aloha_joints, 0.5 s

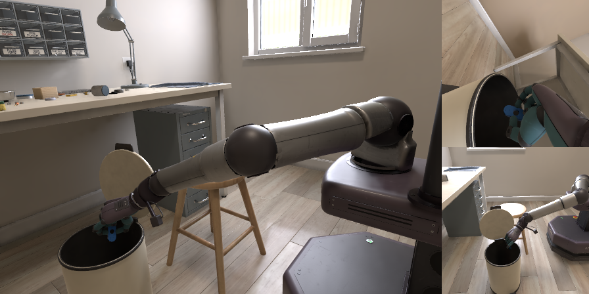R joints -61 92 -63 67 -31 -40 56, 679 395 379, 51 1 -86, 38 89 23, 9, tips 18 29 107, 18 63 108, 6 45 63, -10 43 56, -22 42 51. Torso joints 290. Camera -34 714 844, 61 -74 -29, -78 -63 -5
[-1.073, 1.611, -1.100, 1.172, -0.534, -0.691, 0.983, 0.10, 0.018, 0.029, 0.107, 0.018, 0.063, 0.108, 0.006, 0.045, 0.063, -0.010, 0.043, 0.056, -0.022, 0.042, 0.051, 0.290]

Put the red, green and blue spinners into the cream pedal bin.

[-0.787, 1.844, -1.158, 0.499, -1.117, -0.483, 1.478, 0.00, 0.018, 0.037, 0.103, 0.020, 0.053, 0.104, 0.006, 0.045, 0.063, -0.010, 0.043, 0.056, -0.022, 0.042, 0.051, 0.289]
